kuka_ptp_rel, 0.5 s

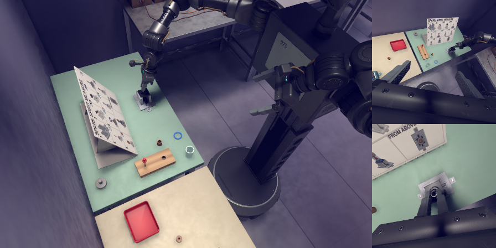R joints 88 56 -119 92 -48 -15 -42, 550 -470 116, 29 -7 -95, -25 -97 0, 14. L joints 126 39 -65 142 -75 15 -4, 390 105 577, 46 -50 -73, -61 -78 16, 110. Torso joints 911. Base. Camera 846 451 1162, -31 -48 -82, -88 46 6

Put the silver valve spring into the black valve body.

R: PTP_REL {A1 -1.89, A2 -0.83, A3 -0.16, A4 -1.32, A5 1.60, A6 -0.75, A7 -0.55}
R: GRIP(9.8)
